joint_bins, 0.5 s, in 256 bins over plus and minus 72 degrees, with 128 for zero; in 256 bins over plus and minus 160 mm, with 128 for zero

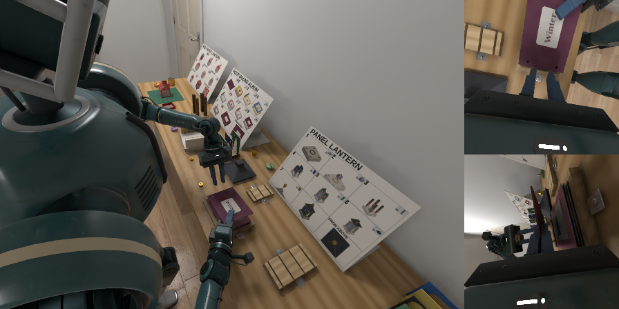R joints 5 31 -61 103 55 6 -131, 350 45 71, 54 83 -12, 2 -16 -99, 2. L joints 16 55 -35 121 -109 74 -40, 350 184 98, 4 -45 -89, -99 -12 1, 22. Torso joints 472. Base. Camera 164 -336 714, 31 69 -66, 93 -35 7

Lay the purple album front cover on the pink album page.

131 128 124 125 129 132 128 0 128 128 128 128 128 128 128 51 129 128 128 128
